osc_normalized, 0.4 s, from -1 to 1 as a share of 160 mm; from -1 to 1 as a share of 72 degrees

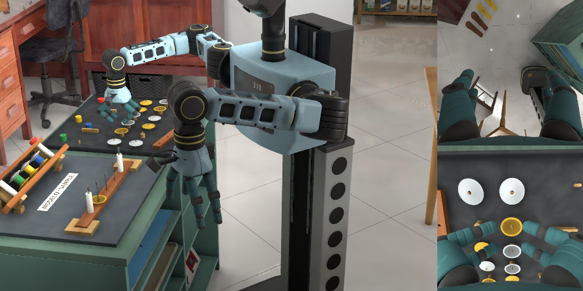R 304 -533 59, 0 1 -100, 74 -67 0, 32, tips 19 -24 109, 19 24 109, -19 24 109, -19 -25 109. L 518 402 276, 0 0 -100, 0 -100 0, 112, tips 19 66 131, 19 -66 131, -19 -66 131, -19 66 131. Base. Camera 1031 1414 947, -45 -78 -43, -86 50 -2

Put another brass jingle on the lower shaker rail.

[-0.013, -0.028, -0.084, 0.000, 0.000, 0.000, 0.42, 0.000, 0.000, 0.000, 0.000, 0.000, 0.000, 0.000, 0.000, 0.000, 0.000, 0.000, 0.000, 0.000, 0.000, 0.000, 0.000, 0.000, 0.000, -1.00, 0.000, 0.000, 0.000, 0.000, 0.000, 0.000, 0.000, 0.000, 0.000, 0.000, 0.000, 0.000, 0.000, 0.000, 0.000]
